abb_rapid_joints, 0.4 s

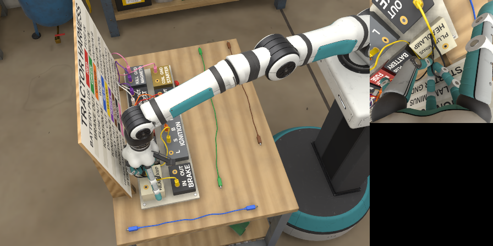R joints -14 73 28 -1 73 15, 815 190 107, 10 0 -100, 100 0 10, 5, tips 0 -10 147, 110 -36 132, 7 8 147, -7 8 146, -110 -36 131. Torso joints 745. Base. Camera 731 748 1171, -6 -55 -84, -98 18 -5
MoveAbsJ [-14.4,73.0,28.1,-1.2,73.3,14.7], vmax, fine, tool0;
g_MoveTo 4.6;
Set_thumb [0.0,-9.8,146.8];
Set_index [109.8,-35.8,132.0];
Set_middle [7.1,8.3,146.9];
Set_ring [-6.7,7.7,146.3];
Set_little [-110.5,-36.2,131.3];
Set_torso [745.3];
Set_base [0.0,0.0,0.0];

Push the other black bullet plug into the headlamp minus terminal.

MoveAbsJ [-14.5,72.8,29.7,-1.1,72.4,14.7], vmax, fine, tool0;
g_MoveTo 3.6;
Set_thumb [0.0,-10.8,146.8];
Set_index [114.0,-37.0,127.7];
Set_middle [4.1,7.3,145.8];
Set_ring [-4.7,8.7,146.3];
Set_little [-113.6,-36.9,128.1];
